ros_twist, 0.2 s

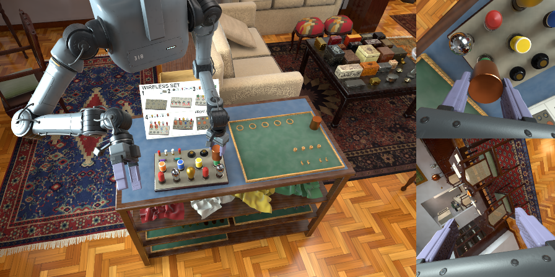R 525 -291 1295, 85 -22 -47, -37 38 -85, 94. L 311 152 966, 0 0 -100, -92 -38 0, 50. Base. Camera 1038 -324 2030, -57 33 -75, 50 86 0

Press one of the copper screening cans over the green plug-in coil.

right_twist: {linear: {x: 0.000, y: 0.000, z: 0.000}, angular: {x: 0.00, y: 0.00, z: 0.00}}
right_gripper: {position: 0.094}
left_twist: {linear: {x: 0.001, y: 0.001, z: -0.008}, angular: {x: 0.00, y: 0.00, z: 0.00}}
left_gripper: {position: 0.044}
cmd_vel: {linear: {x: 0.000, y: 0.000}, angular: {z: 0.00}}
